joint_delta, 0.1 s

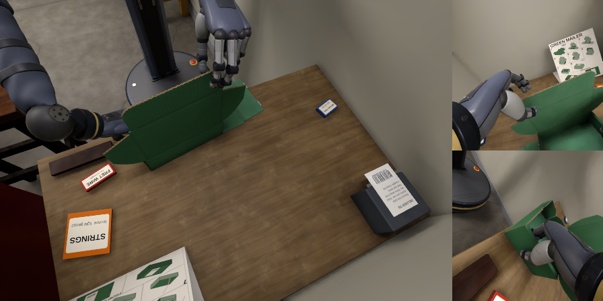R joints 61 28 -83 31 125 -71 -129, 604 -260 35, 22 9 -97, -36 93 0, 5, tips 17 34 124, 23 56 125, 6 52 124, -10 43 54, -22 42 51. L joints 52 1 -47 79 7 -65 58, 686 -71 282, 31 -32 -90, -95 -5 -31, 42, tips 15 -18 124, 23 -75 126, 6 -75 125, -10 -40 66, -21 -39 60. Torso joints 804. Base. Camera 957 -207 631, -32 23 -92, 48 87 5

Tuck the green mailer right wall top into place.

R495479502457504485481495t501518494i499494498m500495498r500500502l500500501 L496494497483493516502495t500496500i500503500m500503500r500500501l500500500 B500500500
